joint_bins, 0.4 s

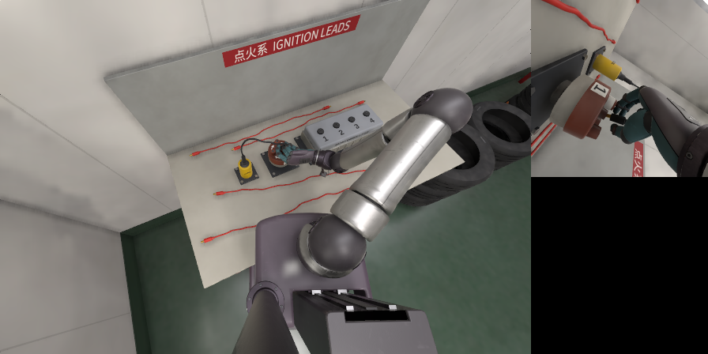R joints 43 70 20 110 -109 -66 -78, 479 71 133, 82 55 -14, -56 83 0, 19, tips 15 30 124, 24 64 126, 7 64 125, -10 39 63, -21 40 57. Torso joints 823. Base. Camera 4 152 837, 43 -1 -90, -2 -100 0

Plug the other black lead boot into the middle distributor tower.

129 128 128 129 128 128 128 65 128 128 128 128 128 128 128 128 128 128 128 130 128 128 129 128 128 128 128
